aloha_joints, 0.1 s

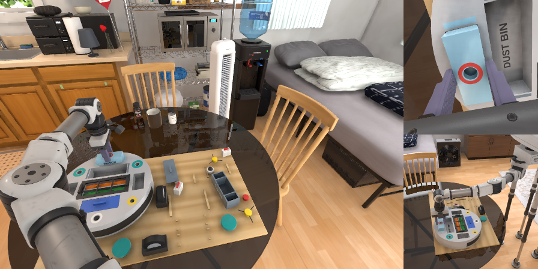R joints -34 96 102 49 78 85 86, 914 115 113, 0 0 -100, -98 18 0, 39. Torso joints 591. Base. Camera 250 -32 655, 73 -30 -61, -37 -93 0
[-0.586, 1.673, 1.780, 0.855, 1.357, 1.484, 1.503, 0.36, 0.591, 0.000, 0.000, 0.000]

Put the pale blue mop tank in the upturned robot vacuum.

[-0.586, 1.658, 1.786, 0.855, 1.365, 1.469, 1.503, 0.26, 0.591, 0.000, 0.000, 0.000]
